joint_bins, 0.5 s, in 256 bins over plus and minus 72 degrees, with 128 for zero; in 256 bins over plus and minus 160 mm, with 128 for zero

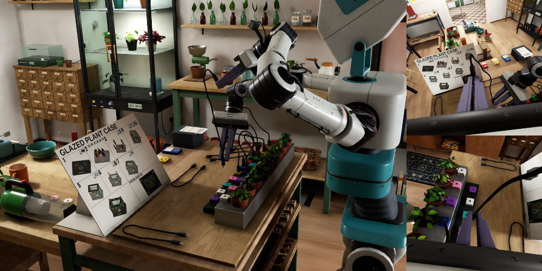R joints 91 21 -92 83 115 -57 -40, 493 83 138, -5 62 -78, 100 8 0, 12. L joints 133 48 -85 123 -95 87 67, 472 149 420, 79 -9 -61, -15 -99 -5, 4. Torso joints 399. Base. Camera -57 1386 721, 41 -85 -33, -90 -43 -3

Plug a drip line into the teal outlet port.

124 125 123 133 120 137 135 0 108 130 109 139 83 122 151 0 127 128 128 128
